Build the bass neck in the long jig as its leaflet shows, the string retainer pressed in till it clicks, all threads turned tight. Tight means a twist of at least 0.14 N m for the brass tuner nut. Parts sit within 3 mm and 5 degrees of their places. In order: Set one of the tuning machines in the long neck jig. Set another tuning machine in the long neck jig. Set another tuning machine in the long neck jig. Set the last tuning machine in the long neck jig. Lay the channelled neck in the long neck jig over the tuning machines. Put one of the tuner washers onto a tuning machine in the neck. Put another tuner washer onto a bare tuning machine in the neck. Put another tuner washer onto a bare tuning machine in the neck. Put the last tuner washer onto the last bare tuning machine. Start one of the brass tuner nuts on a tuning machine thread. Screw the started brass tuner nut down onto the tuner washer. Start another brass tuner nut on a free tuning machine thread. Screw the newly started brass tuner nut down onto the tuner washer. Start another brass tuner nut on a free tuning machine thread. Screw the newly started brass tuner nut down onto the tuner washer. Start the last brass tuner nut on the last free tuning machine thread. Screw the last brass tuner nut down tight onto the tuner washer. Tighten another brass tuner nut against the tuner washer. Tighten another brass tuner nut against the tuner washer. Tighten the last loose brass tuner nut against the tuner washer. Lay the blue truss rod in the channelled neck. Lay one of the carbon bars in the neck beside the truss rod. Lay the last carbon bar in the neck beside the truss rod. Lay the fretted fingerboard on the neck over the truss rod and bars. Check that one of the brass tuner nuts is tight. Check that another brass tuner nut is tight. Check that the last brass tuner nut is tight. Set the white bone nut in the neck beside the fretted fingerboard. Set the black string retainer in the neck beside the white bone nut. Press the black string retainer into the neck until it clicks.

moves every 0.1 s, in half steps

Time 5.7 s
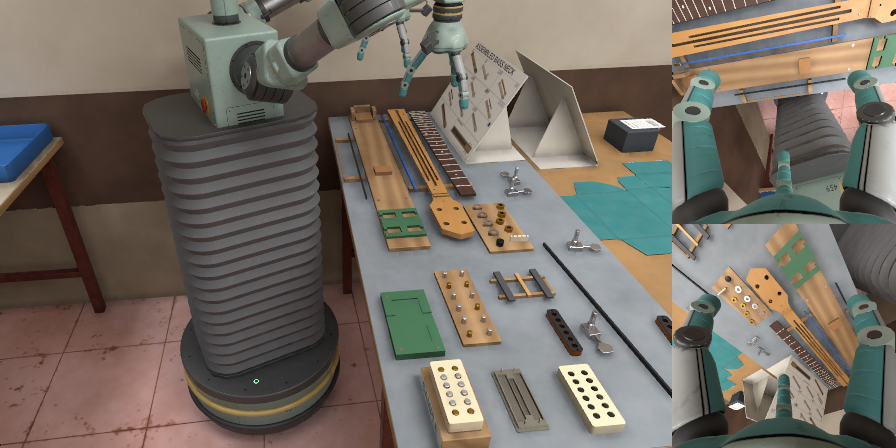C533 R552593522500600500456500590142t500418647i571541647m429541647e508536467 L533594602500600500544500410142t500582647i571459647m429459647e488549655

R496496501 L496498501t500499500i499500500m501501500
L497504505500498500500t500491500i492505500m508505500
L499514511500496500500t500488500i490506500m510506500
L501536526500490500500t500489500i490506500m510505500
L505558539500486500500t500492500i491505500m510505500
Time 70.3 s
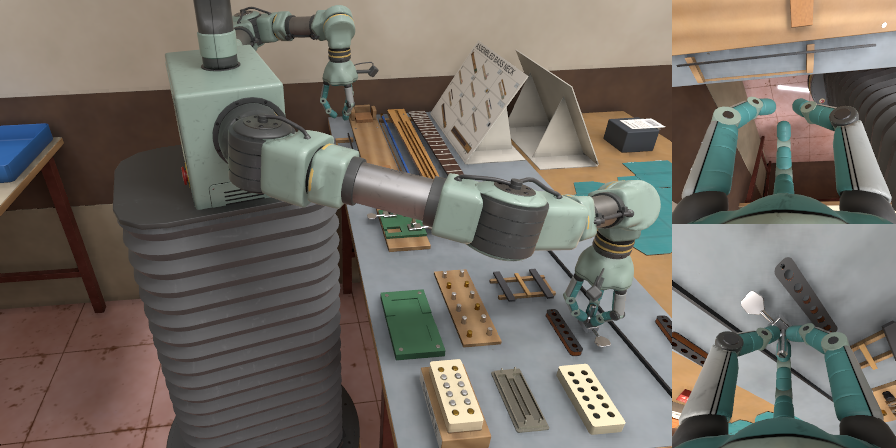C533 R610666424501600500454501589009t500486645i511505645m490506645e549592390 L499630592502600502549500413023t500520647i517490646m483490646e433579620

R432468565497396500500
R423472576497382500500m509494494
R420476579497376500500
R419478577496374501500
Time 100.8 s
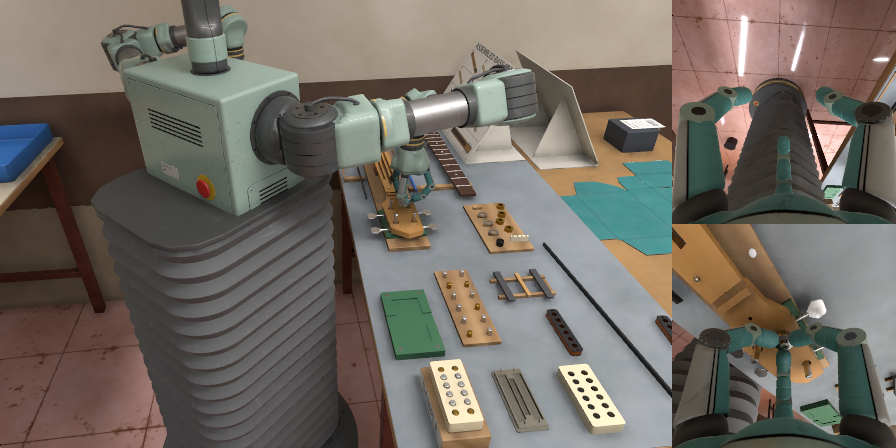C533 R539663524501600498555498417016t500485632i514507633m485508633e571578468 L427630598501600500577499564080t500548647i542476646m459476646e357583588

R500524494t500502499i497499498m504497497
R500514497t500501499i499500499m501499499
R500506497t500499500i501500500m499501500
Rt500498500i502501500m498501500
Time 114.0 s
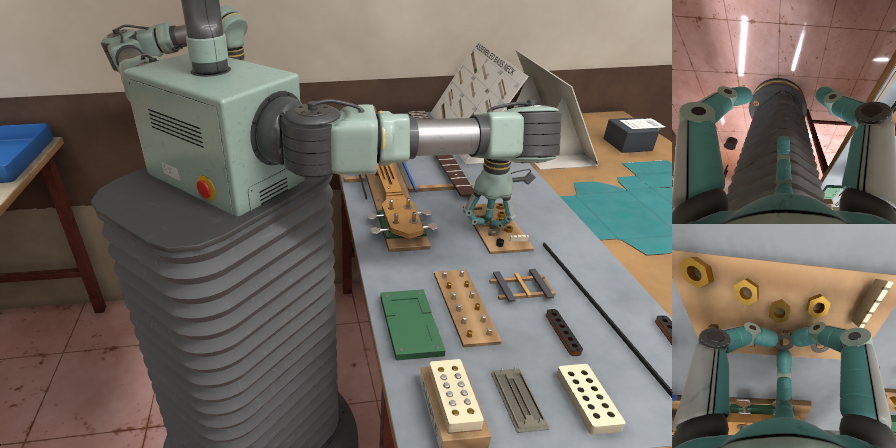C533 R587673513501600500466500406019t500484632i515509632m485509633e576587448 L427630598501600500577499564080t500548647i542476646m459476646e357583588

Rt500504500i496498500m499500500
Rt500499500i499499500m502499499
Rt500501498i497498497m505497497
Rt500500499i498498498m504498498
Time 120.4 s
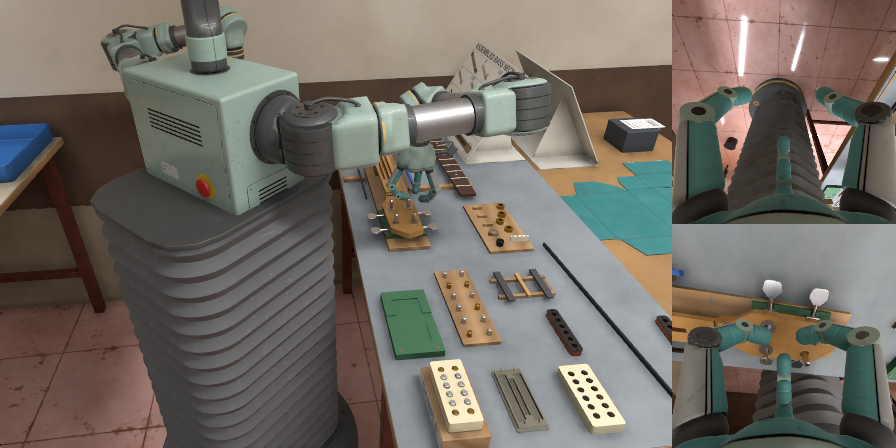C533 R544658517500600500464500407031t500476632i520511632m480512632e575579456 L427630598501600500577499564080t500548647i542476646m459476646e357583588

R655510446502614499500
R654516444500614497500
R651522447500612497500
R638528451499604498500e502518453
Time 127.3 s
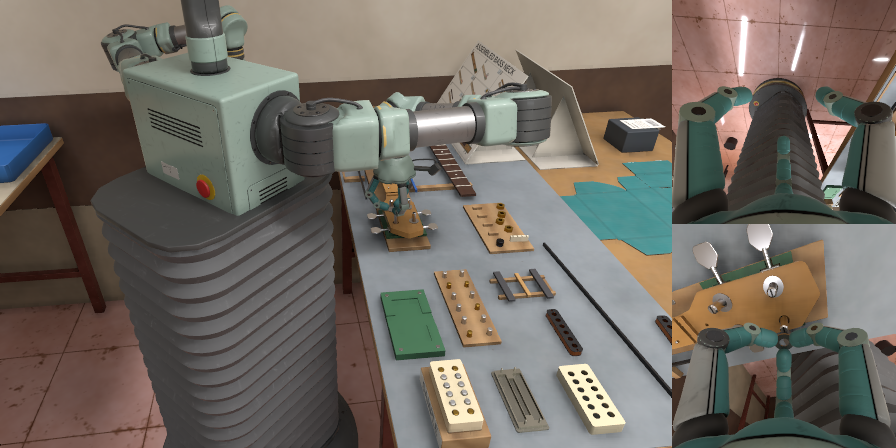C533 R527659506500600500435500424016t500484632i514508632m486508632e575583457 L427630598501600500577499564080t500548647i542476646m459476646e357583588

R514512495
R512514495
R506514495
R503514497
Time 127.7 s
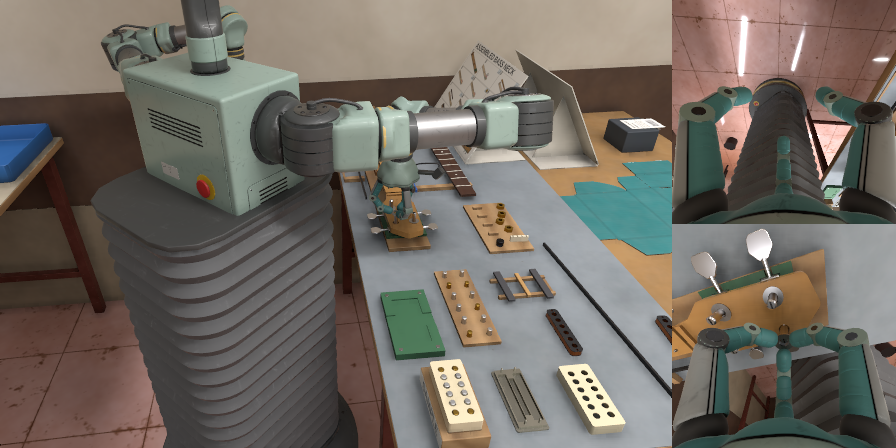C533 R529661506500600500435500424016t500484632i514508632m486508632e575585455 L427630598501600500577499564080t500548647i542476646m459476646e357583588

R500520497
R499526498
R497528497
R499524498t500502499i496500498m503499498
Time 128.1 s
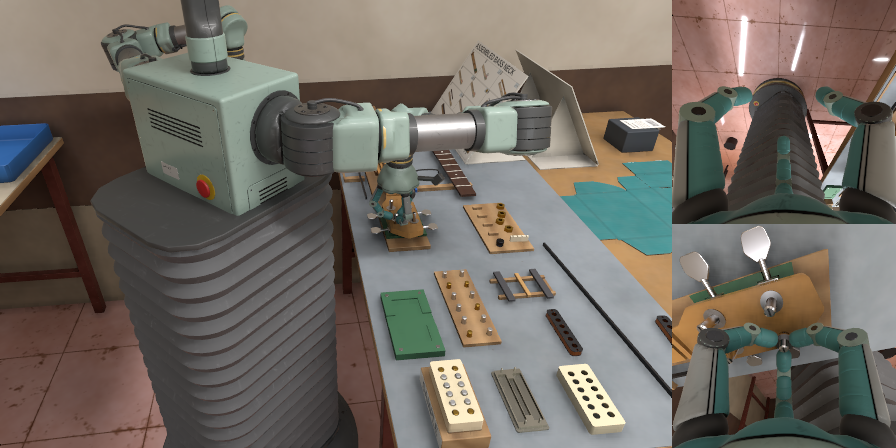C533 R529665506500600500435500424016t500484632i514508632m486508632e575587456 L427630598501600500577499564080t500548647i542476646m459476646e357583588

R500514497t500501500i499500500m501500500
Rt500499500i501500500m499500500
Rt500497500i502501500m498501500
Rt500496500i504502500m497502500
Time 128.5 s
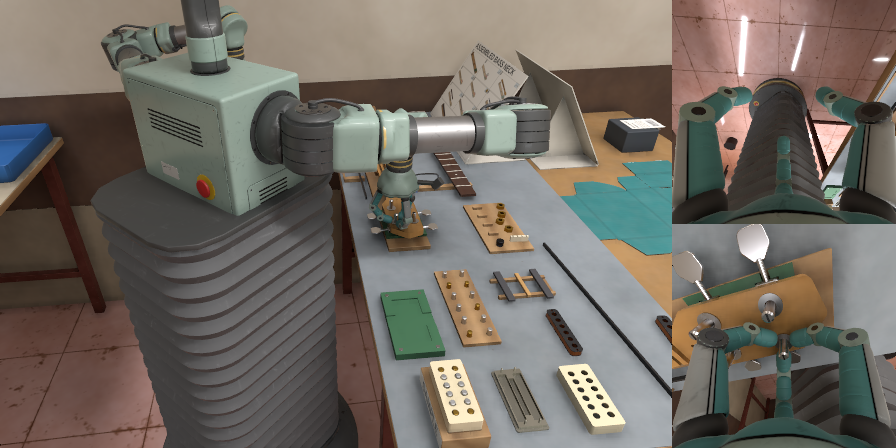C533 R529667506500600500435500424018t500483632i514508632m485508632e575589456 L427630598501600500577499564080t500548647i542476646m459476646e357583588

Rt500495500i504503500m496503500
Rt500496500i505503500m495503500
hold
hold
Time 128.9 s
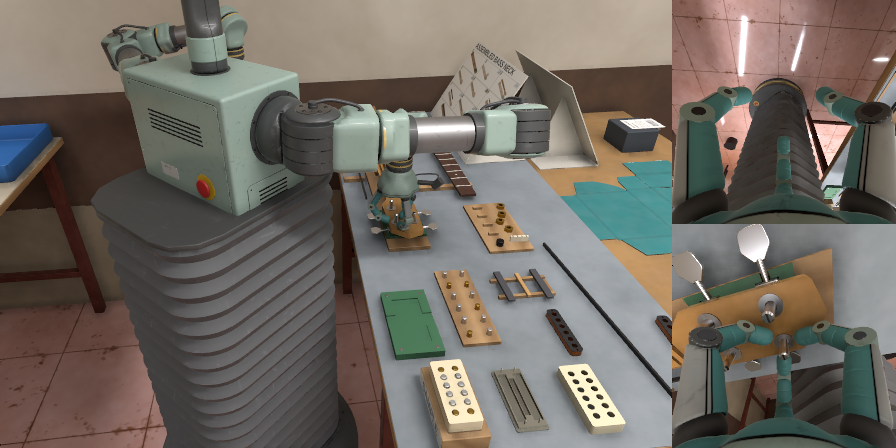C533 R529667506500600500435500424028t500478632i519511632m481511632e575589456 L427630598501600500577499564080t500548647i542476646m459476646e357583588

hold
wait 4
R499488498
R499476498
R499456498
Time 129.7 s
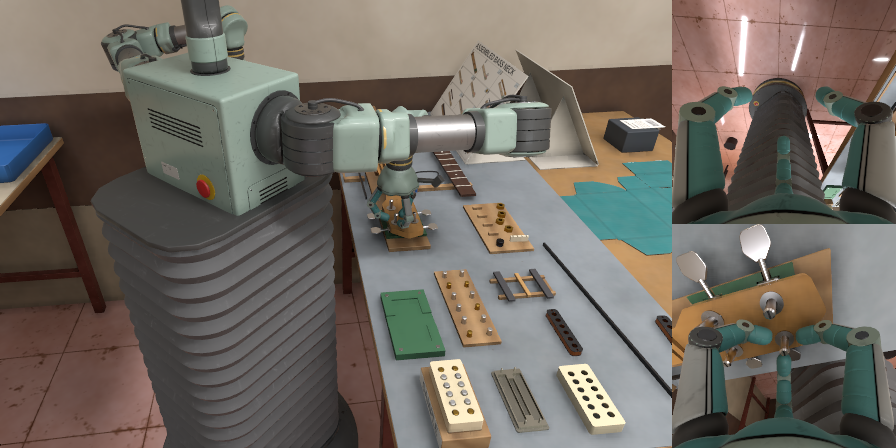C533 R529665506500600501435501424030t500477632i520512632m480512632e575588456 L427630598501600500577499564080t500548647i542476646m459476646e357583588

R500444497
R500444497
R500456497
R500474497
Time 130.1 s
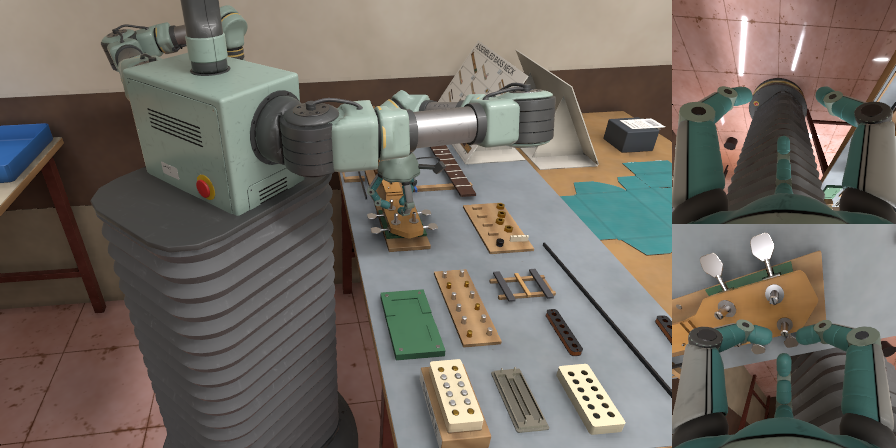C533 R529658506500600501435501424030t500477632i520512632m480512632e575583455 L427630598501600500577499564080t500548647i542476646m459476646e357583588

hold
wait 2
Rt500499501i501500501m500500501
Rt500493506i506504506m494504506
Rt500477514i522513515m479512515
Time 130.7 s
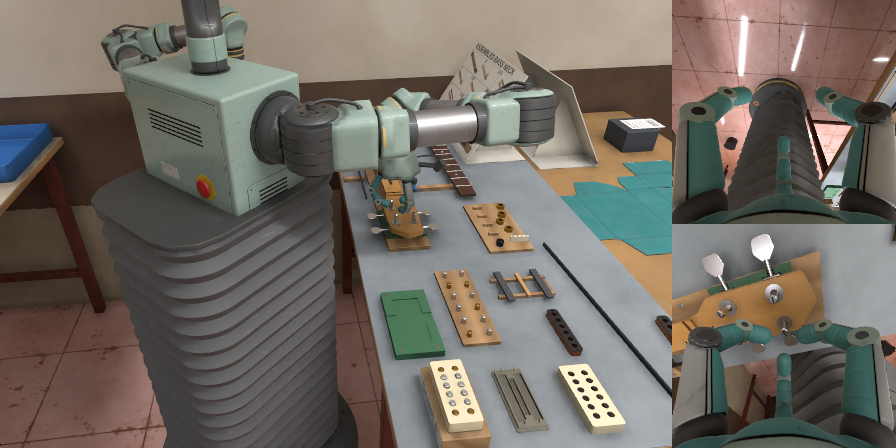C533 R529656506500600500435500424034t500475634i522512634m478513634e575582455 L427630598501600500577499564080t500548647i542476646m459476646e357583588

Rt500461515i536521515m464521515
Rt500454508i541524507m459524507
Rt500466500i530517499m470517499
Rt500481497
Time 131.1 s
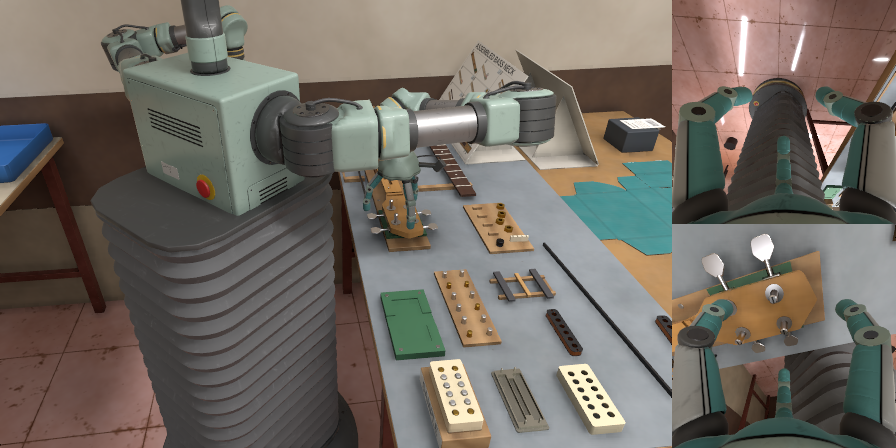C533 R529656506500600500435500424125t500430649i561536649m439535649e575582455 L427630598501600500577499564080t500548647i542476646m459476646e357583588

hold
hold
hold
R510492502500498500500t500510500i494497500m506497500
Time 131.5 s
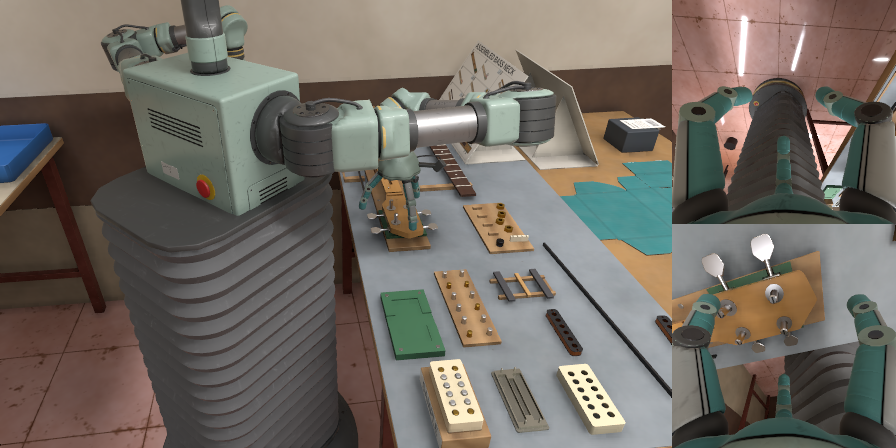C533 R529656506500600500435500424142t500418647i571541647m430541647e575582455 L427630598501600500577499564080t500548647i542476646m459476646e357583588

R521486506500494500500t500513500i489494500m510494500
R537484512500490500500t500511500i490494500m510494500
R544488514500486500500t500507500i491494500m509495500
R550492517500484500500t500506500i490494500m510495500
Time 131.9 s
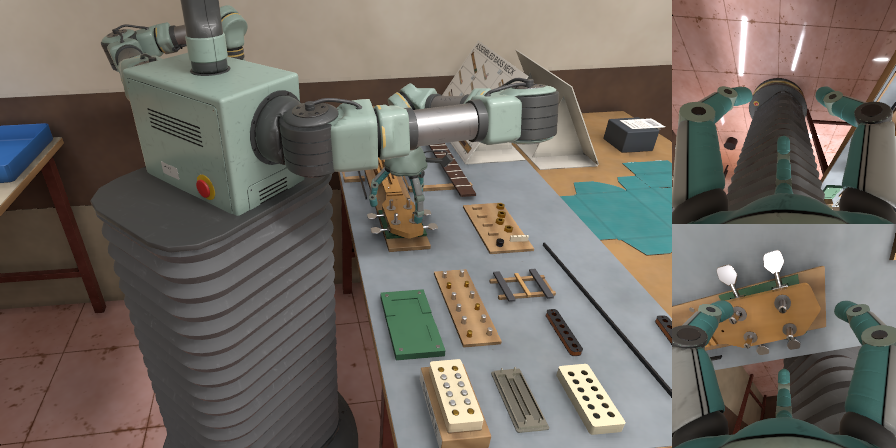C533 R533655507500600500438500422122t500431647i560534647m440534647e575580453 L427630598501600500577499564080t500548647i542476646m459476646e357583588

R553494517500482500500t500505500i490495500m510495500
R554496519500484500500t500505500i490495500m509494500
R553498517500484500500t500507500i490494500m509494500
R553498517502484499500t500508500i490494500m510494500
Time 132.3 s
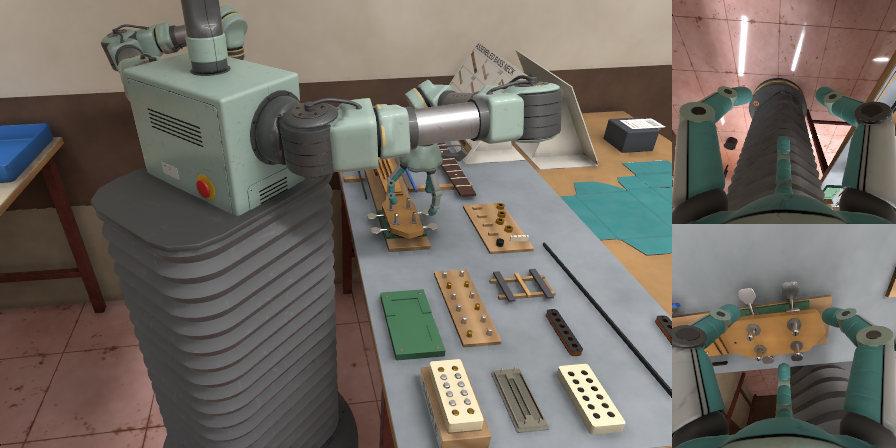C533 R542654511500600500446500416099t500438647i548528647m452528647e576578451 L427630598501600500577499564080t500548647i542476646m459476646e357583588

R553498517502484499500t500508500i490494500m510494500e498488501
R553500517502484499500t500508500i490494500m510494500
R551500519500484500500t500508500i490494500m511494500
R551502519500482500500t500508500i489494500m511494500
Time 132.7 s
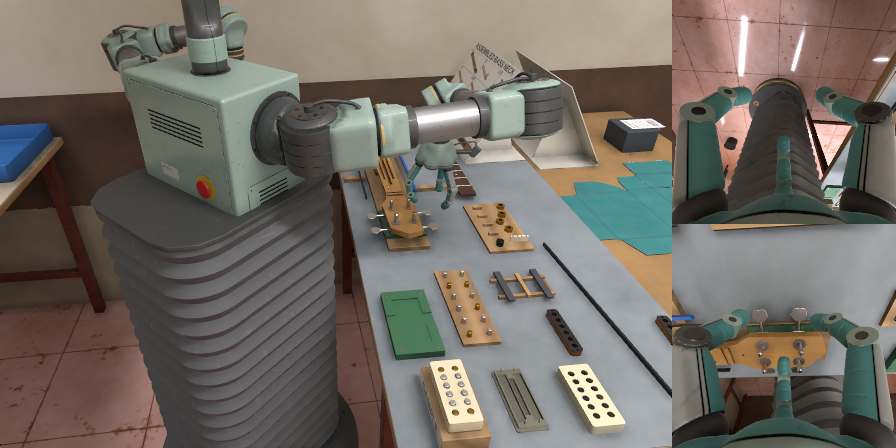C533 R553654515500600500455500411070t500450647i534520647m465520647e576577450 L427630598501600500577499564080t500548647i542476646m459476646e357583588

R553502520500482500500t500511500i489494500m511494500
R554502519502484499500t500512500i489494500m511494500
R553502517502484499500t500513500i495497500m507496500
R551502516502484499500t500513499i495497499m506497499
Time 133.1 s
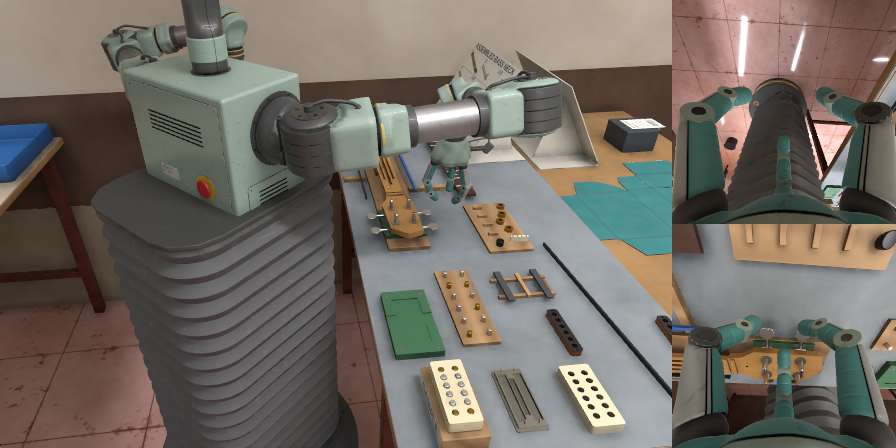C533 R562655518500600500464500407042t500464647i522513647m478513647e575576451 L427630598501600500577499564080t500548647i542476646m459476646e357583588

R553504517500484500500t500514499i496498499
R551504519500484500500t500503499i495497498m505497498
R551504519500484500500t500503498i491495497m508495497
R551504519502484499500t500501500i501500500m499500500
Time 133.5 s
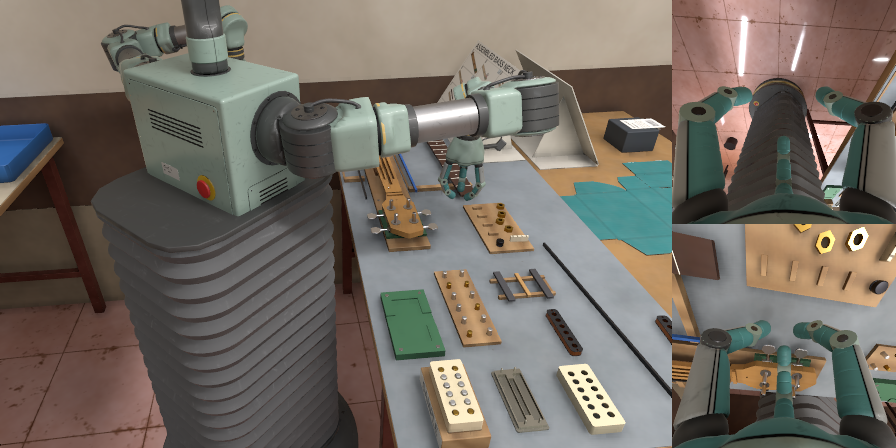C533 R571656522500600500474500404027t500474646i517510645m484510645e575577454 L427630598501600500577499564080t500548647i542476646m459476646e357583588

R553506517502484499500t500505500i499499500m501499500
R553506517500484500500t500505499i498499499m502499499
R551506516500484500500t500501500i502501501m498501501
R550506517500484500500t500500501i499500500m501500500
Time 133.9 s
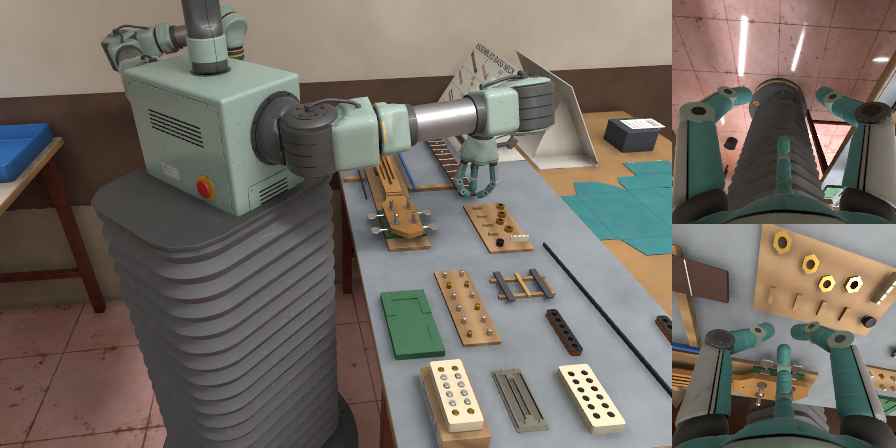C533 R580657525499600500483500401022t500479645i515509645m485509645e574578457 L427630598501600500577499564080t500548647i542476646m459476646e357583588

R550508517502484499500t500503500i496498499m504498499
R551508519502484499500t500499500i500500501m500500501
R551508519502484499500t500499501i504502502m496502502
R551510516500484500500
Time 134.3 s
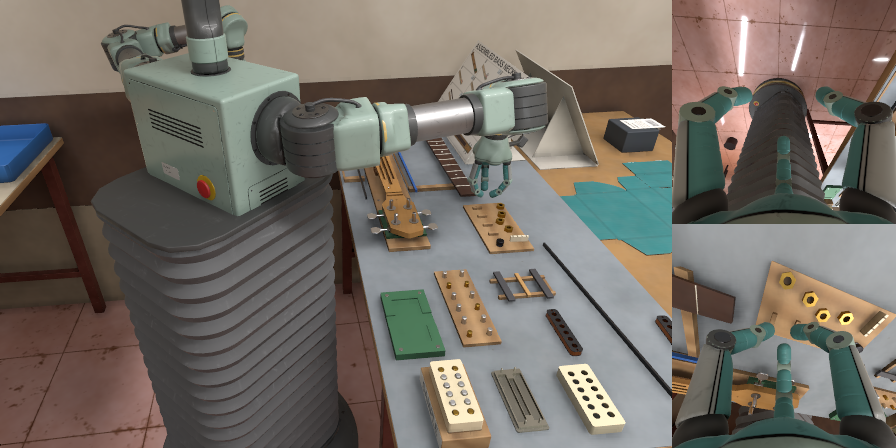C533 R588659528500600501491501400021t500479646i515509645m485509645e573580462 L427630598501600500577499564080t500548647i542476646m459476646e357583588

R550512517500484500500
R549514516500484500500
R544518517502484499500
R533524511
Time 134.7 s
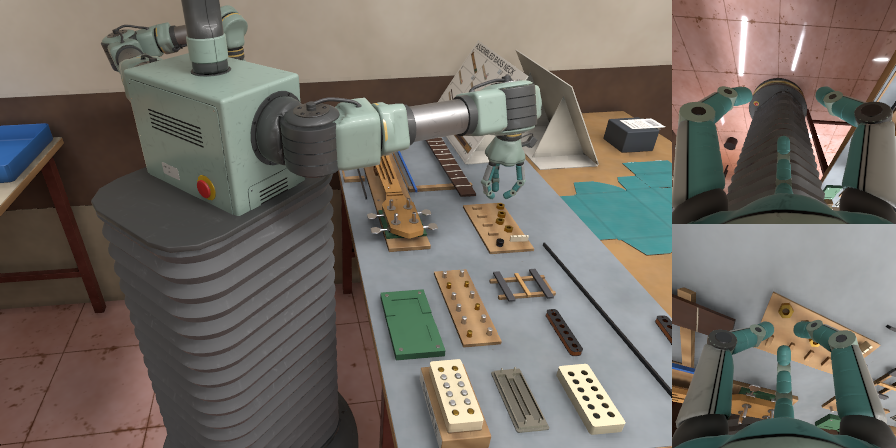C533 R598662532499600500502500400027t500478647i519511647m482511647e571583469 L427630598501600500577499564080t500548647i542476646m459476646e357583588

R521526506502492499500
R510520499
R504508499
hold
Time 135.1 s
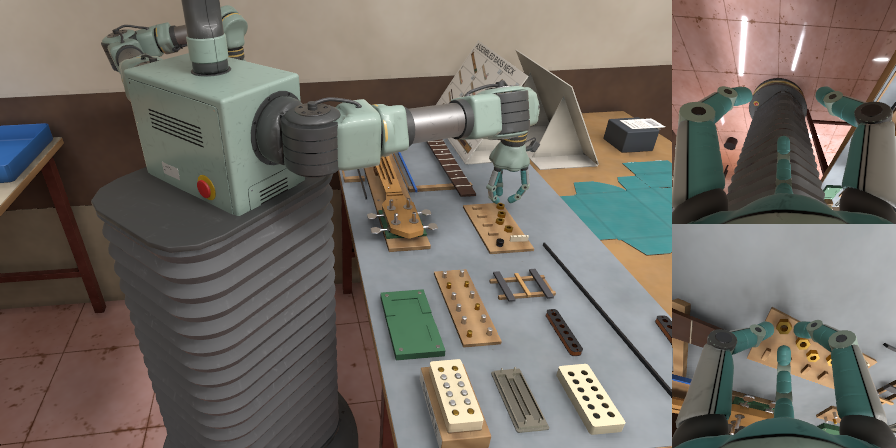C533 R601666533500600501506501400027t500478647i519511647m481511647e570586471 L427630598501600500577499564080t500548647i542476646m459476646e357583588

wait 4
R497496497
hold
hold
hold
R499510496499500498500
R499522496
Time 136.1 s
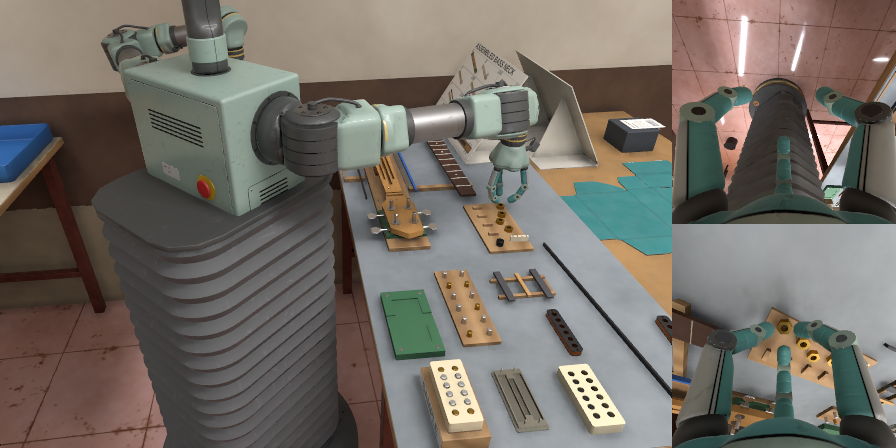C533 R601666533500600501506501400027t500478647i519511647m481511647e570586471 L427630598501600500577499564080t500548647i542476646m459476646e357583588

R497532497
R499530498
R499520498
hold
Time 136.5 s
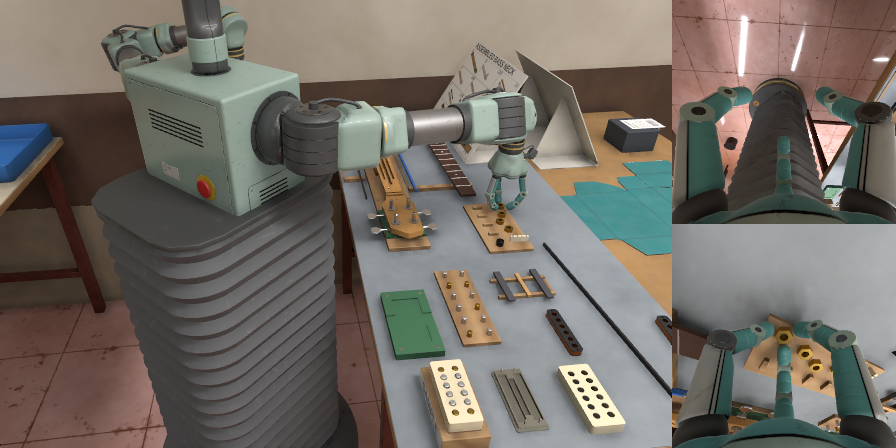C533 R601671533500600500506500400027t500478647i519511647m482511647e570590473 L427630598501600500577499564080t500548647i542476646m459476646e357583588

hold
Rt500505500i496498500m504498500
Rt500506500i495497500m505497500
Rt500506500i495497500
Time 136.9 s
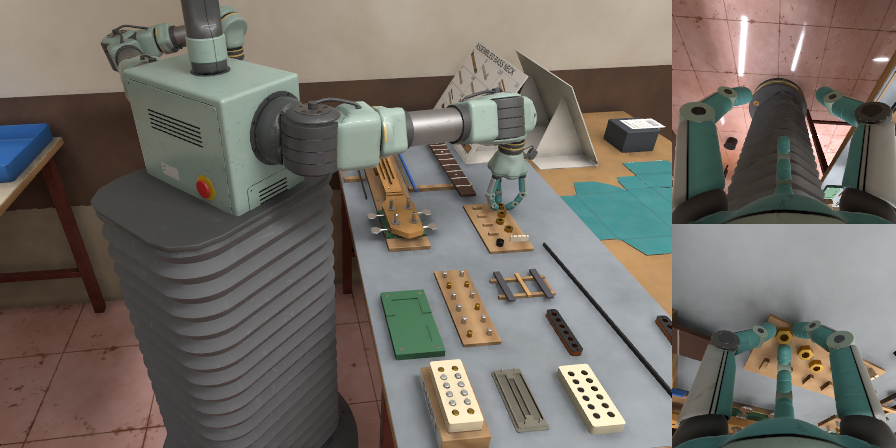C533 R601671533500600500506500400022t500482647i517510647m484510647e570590473 L427630598501600500577499564080t500548647i542476646m459476646e357583588

Rt500506500i499500499m505497500
Rt500506500m505497500
Rt500502499i497499498m501499499
Rt500505497i490494496m506495496
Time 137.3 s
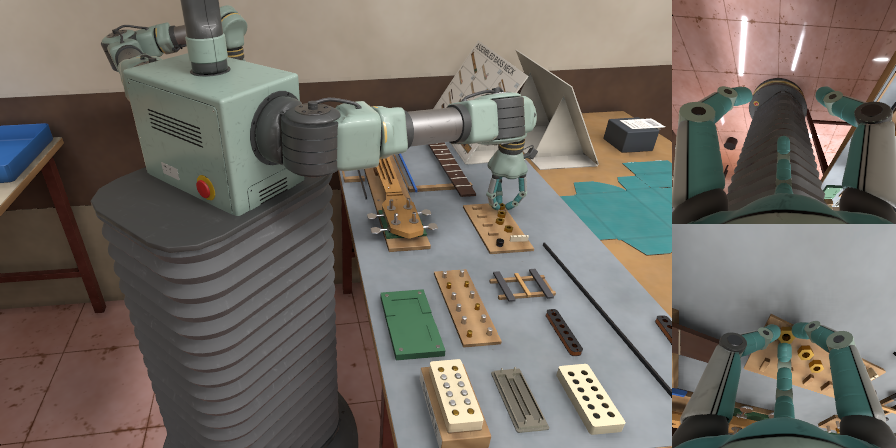C533 R601671533500600500506500400016t500486648i517510647m487508647e570590473 L427630598501600500577499564080t500548647i542476646m459476646e357583588

Rt500510494i484491492m512492492
Rt500513493i482489491m517490490
Ri484490491
hold
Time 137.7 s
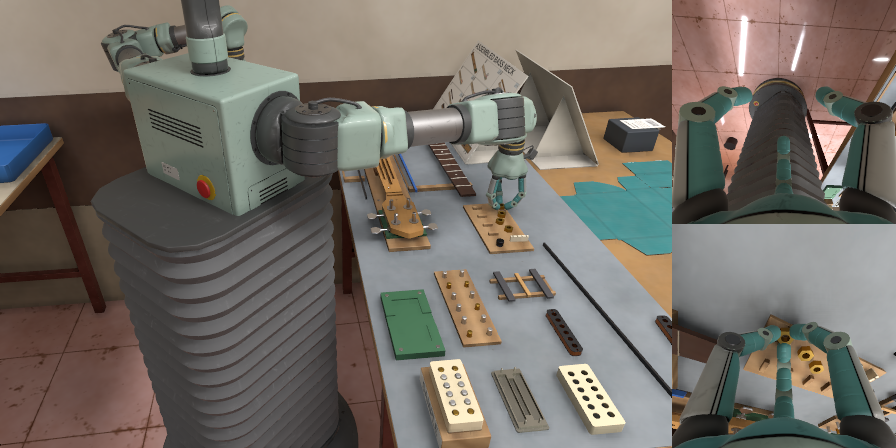C533 R601671533500600500506500400013t500487646i514508646m487507646e570590473 L427630598501600500577499564080t500548647i542476646m459476646e357583588

hold
R499490496
R493478495500496500500
R476462491500478500500
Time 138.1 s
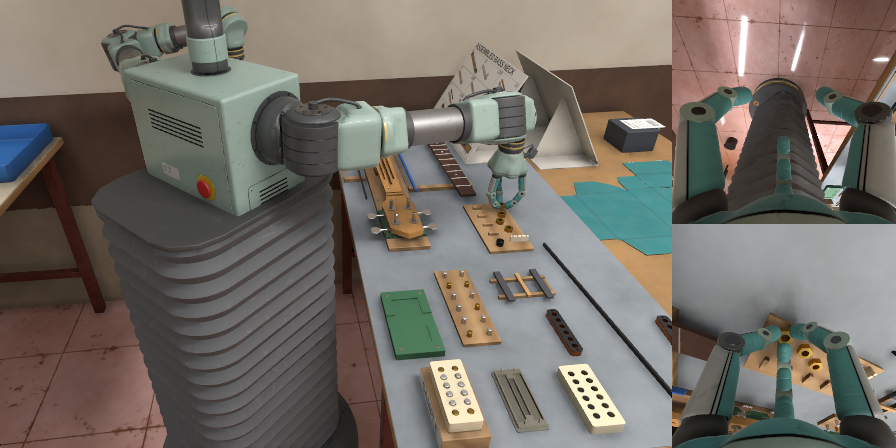C533 R600670533500600500507500400013t500487646i514508646m487507646e570589472 L427630598501600500577500564080t500548647i542476646m459476646e357583588

R453450489500454500500
R419446481498424501500
R394446479498400501500
R377452475498384501500
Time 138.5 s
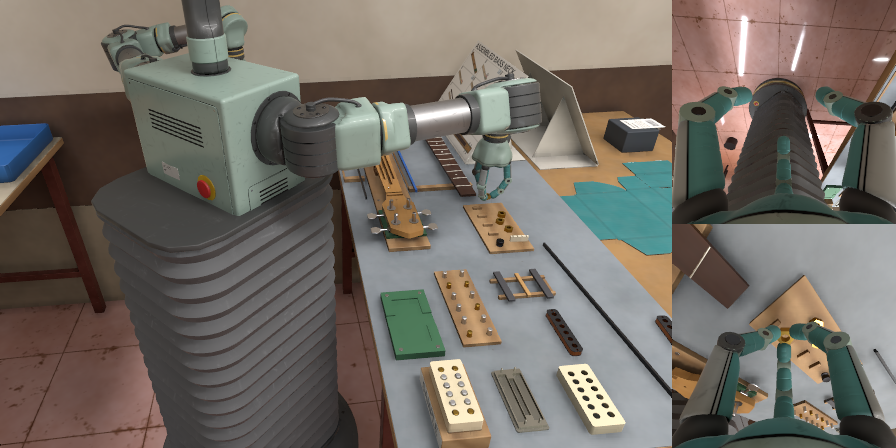C533 R587661530501600500550500413013t500487646i514508646m487507646e572581465 L427630598501600500577499564080t500548647i542476646m459476646e357583588

R371458475500376500500
R370462473500374500500
R370466473498374501500
R370470473498376501500
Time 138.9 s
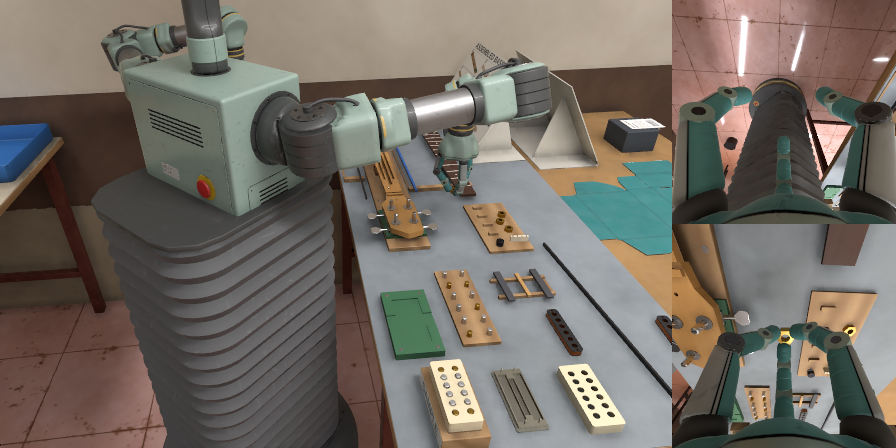C533 R565655527501600500595499470013t500487646i514508646m487507646e573573460 L427630598501600500577499564080t500548647i542476646m459476646e357583588

R371474475497378503500
R383482476498386501500
R396490479498400501500
R426504483500428503500
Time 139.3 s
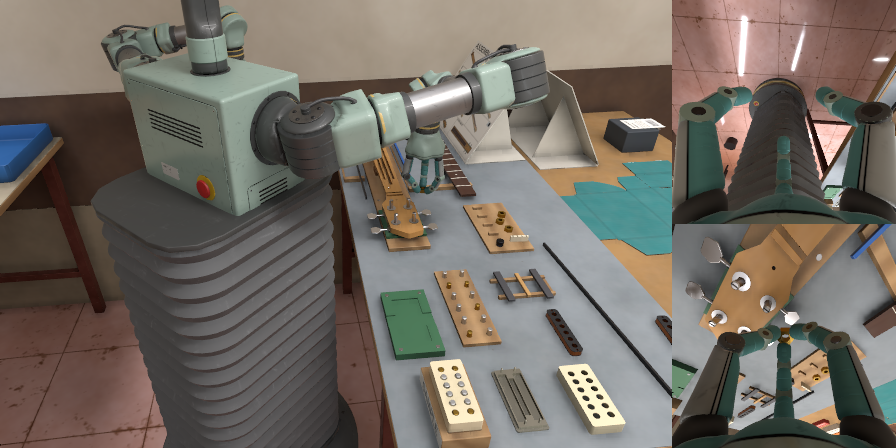C533 R545653523501600500594499535013t500487646i514508646m487507646e572568463 L427630598501600500577499564080t500548647i542476646m459476646e357583588

R453514489500454503500e493498522
R478516493500478503500
hold
Ri484492492
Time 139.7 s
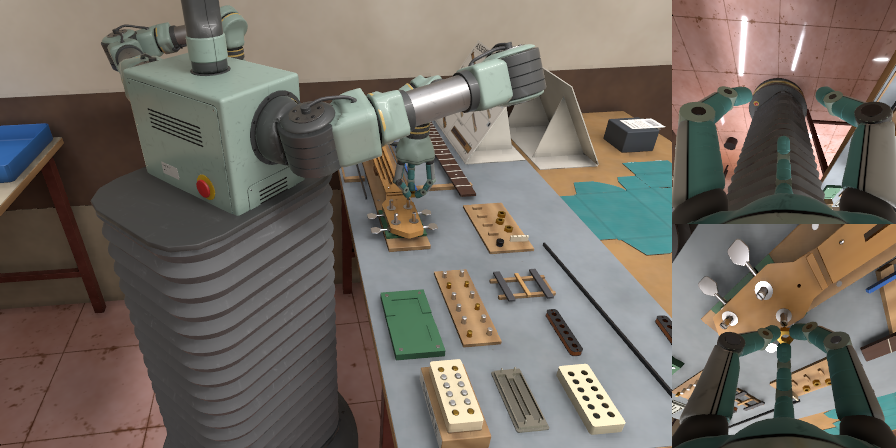C533 R541655522500600500588500548013t500487646i514508646m487507646e571567466 L427630598501600500577499564080t500548647i542476646m459476646e357583588

R500498497
hold
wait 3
R503498497
hold
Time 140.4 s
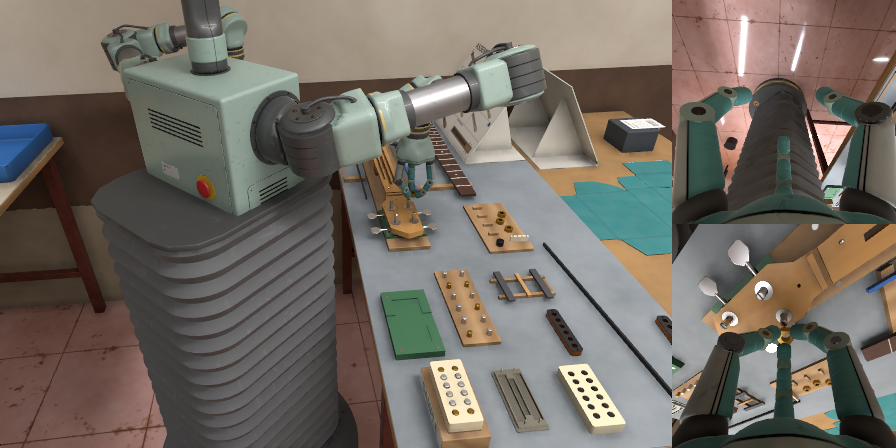C533 R541655522500600500588500548013t500487646i514508647m487507646e571568465 L427630598501600500577499564080t500548647i542476646m459476646e357583588

hold
hold
R492500499500498500500
R484504503500496500500
R481508503
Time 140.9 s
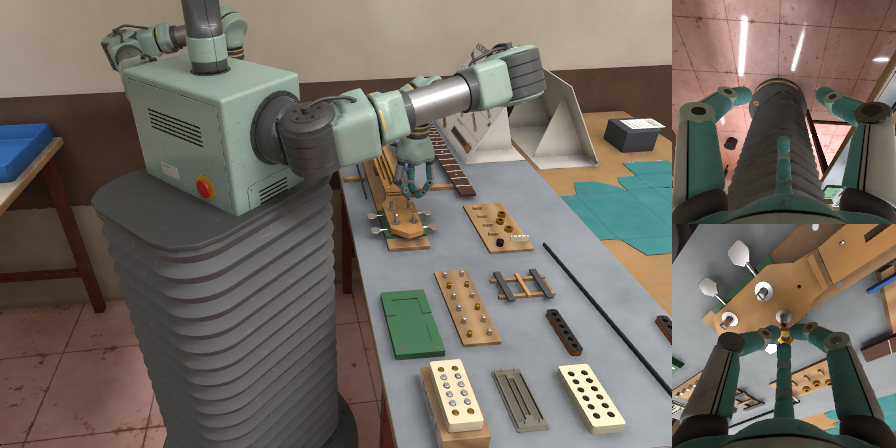C533 R540655523500600500587500549013t500487646i514508647m487507646e571568466 L427630598501600500577499564080t500548647i542476646m459476646e357583588

R487510501
R496512498502498499500
R500514497
R500520497
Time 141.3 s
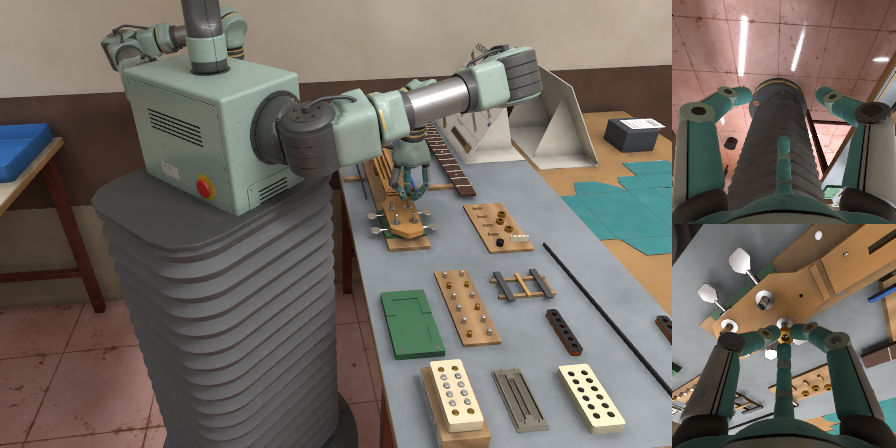C533 R538657523500600500587500550013t500487646i514508647m487507646e571569468 L427630598501600500577499564080t500548647i542476646m459476646e357583588

R499524496
R499526496i485490492m517491490
R500520497500500500500
R500512497
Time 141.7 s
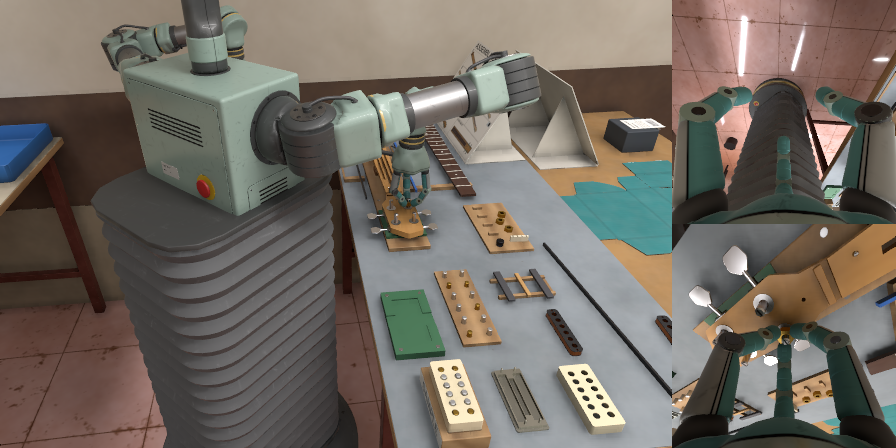C533 R538662523500600500586500550013t500487646i515508647m488508646e571572469 L427630598501600500577499564080t500548647i542476646m459476646e357583588

hold
hold
R502502499500514503500t500510495i488494494m512492493
R503502500500532506500t500503499i496498498m504497498
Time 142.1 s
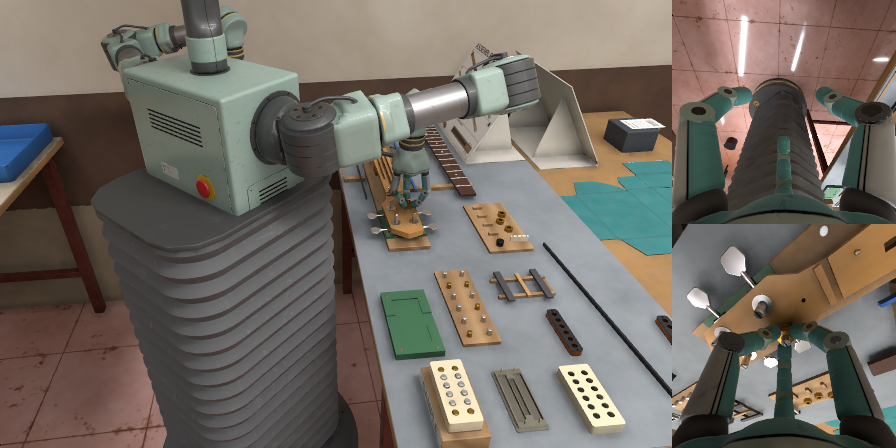C533 R538663523500600500588500547014t500487646i515508647m488508646e571573469 L427630598501600500577499564080t500548647i542476646m459476646e357583588

R503502500499574508500t500501500i499500500m501500500
R503502500497610508500t500501500m501500500
R502502499495638507500i499500500
R502502499494648502500
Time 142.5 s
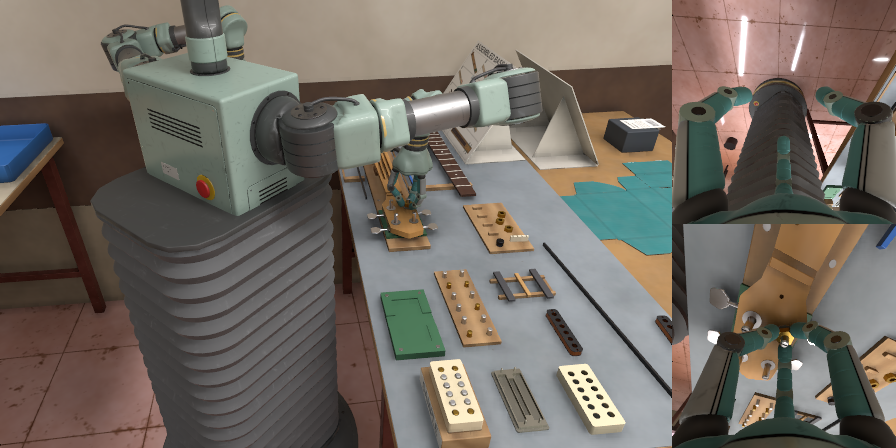C533 R538663523495600500599505487016t500485647i516508647m487509647e572577466 L427630598501600500577499564080t500548647i542476646m459476646e357583588

R502500499493650501500
R502500499492650499500m502498499
R503500497492652499500t500503498i498499499
R502500496493650498500
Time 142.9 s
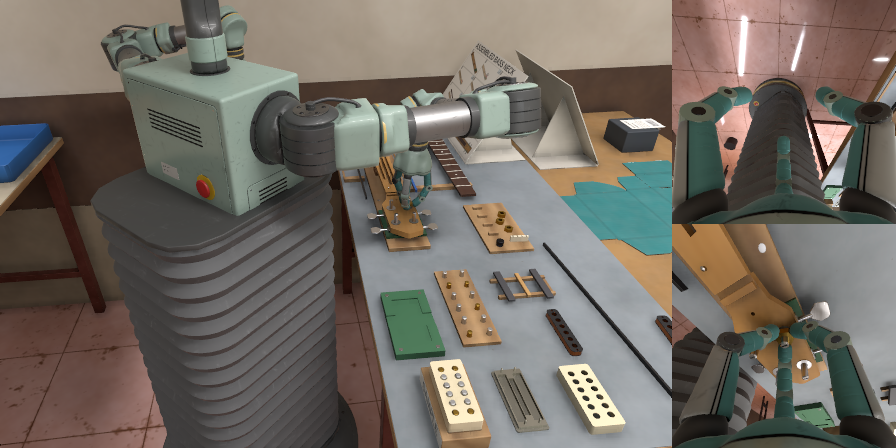C533 R538663524495600499562503421016t500485647i516508647m487509647e573582464 L427630598501600500577499564080t500548647i542476646m459476646e357583588

R502500496493650498500t500504498m503497498
R500500497493650498500
R500500497492650499500t500505498i497499499
R499498496494650500500m503497498
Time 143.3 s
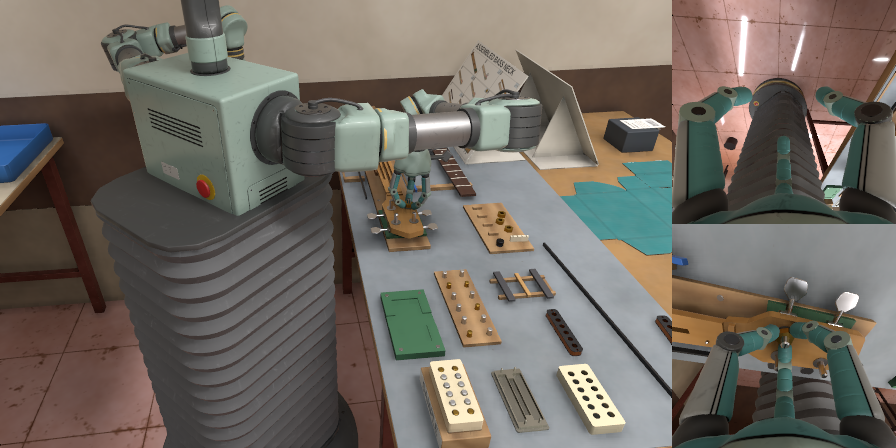C533 R539663524495600500468498405016t500485646i516508647m487509646e573588463 L427630598501600500577499564080t500548647i542476646m459476646e357583588

R499498496494648500500t500505498m504497498
R499500496493648498500m504496498
R499500496492648499500t500506498i496499499e496532501
R499498496492650499500m504496498
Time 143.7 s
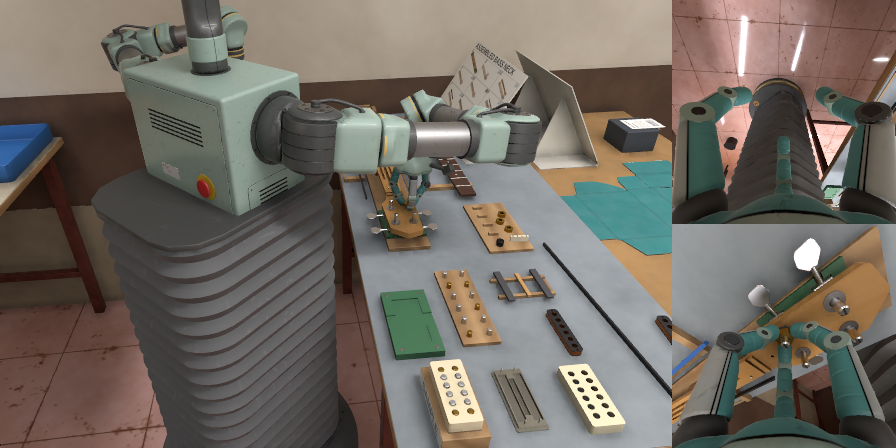C533 R539663524496600500411496454016t500486647i515508647m487509646e573594461 L427630598501600500577499564080t500548647i542476646m459476646e357583588

R499498496493650501500
R499500496493650501500t500506497i496498499m505495498
R497500497493648501500t500507497
R497500497492648499500i496498498
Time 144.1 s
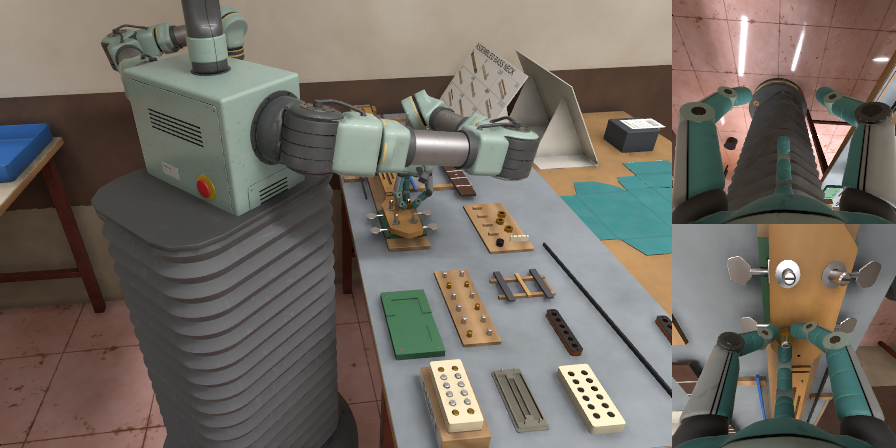C533 R539663523495600500413496549015t500486647i515508648m487509647e572601460 L427630598501600500577499564080t500548647i542476646m459476646e357583588

R497500497492648499500i495498498
R497500497493642498500t500503497i499500498m502497497
R497498500496600498500t500498498i501502498m498498498
R497498500497552500500t500497498i502502498m497499498
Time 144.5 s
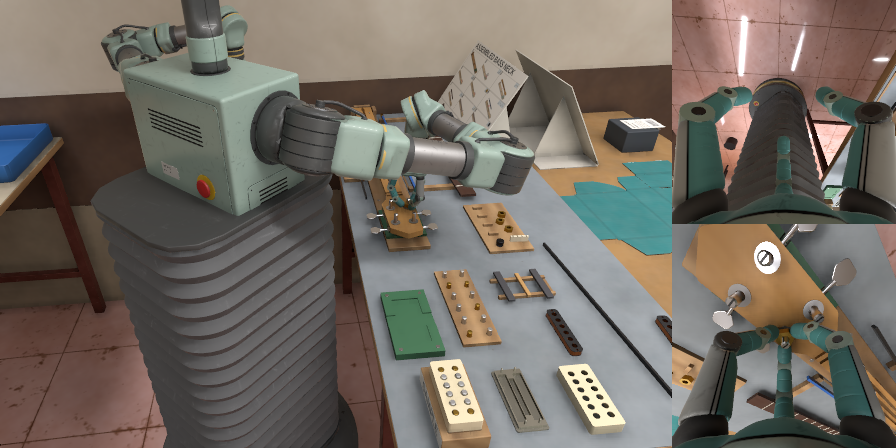C533 R539663523495600499469499595018t500484645i516509646m486508645e571607459 L427630598501600500577499564080t500548647i542476646m459476646e357583588

R499496498500516500500t500496499i502502499m496499499
Rt500497500
Rt500497501i501501501m498502501
Rt500498502m499503502
